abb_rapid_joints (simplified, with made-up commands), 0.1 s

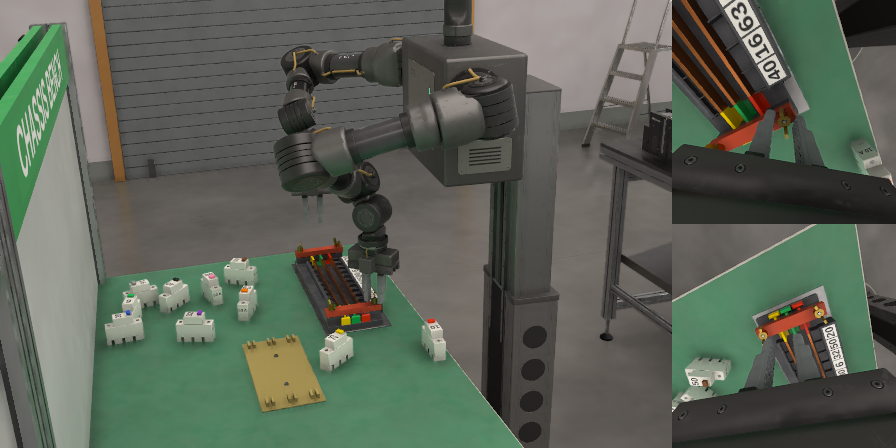R joints 86 50 -115 131 -69 -21 84, 351 -314 142, 0 0 -100, -99 10 0, 24. L joints 78 -7 -127 122 -65 -28 -91, 264 56 69, 0 0 -100, -80 61 0, 24. Torso joints 919. Base. Camera 601 1718 895, -14 -92 -35, -99 17 -4
T_ROB_R: MoveAbsJ [85.6,50.3,-115.4,131.2,-69.2,-20.7,83.6], v10, fine, tool0;
T_ROB_R: g_MoveTo 23.6;
T_ROB_L: MoveAbsJ [78.1,-6.9,-127.5,121.5,-64.5,-28.5,-91.4], v10, fine, tool0;
T_ROB_L: g_MoveTo 23.6;
Set_torso [919.1];
Set_base [0.0,0.0,0.0];

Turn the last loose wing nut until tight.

T_ROB_R: MoveAbsJ [85.6,50.2,-115.4,131.2,-69.3,-20.7,83.7], v10, fine, tool0;
T_ROB_L: MoveAbsJ [78.2,-6.6,-127.3,121.7,-64.1,-28.5,-92.2], v20, fine, tool0;
T_ROB_L: g_MoveTo 25.8;
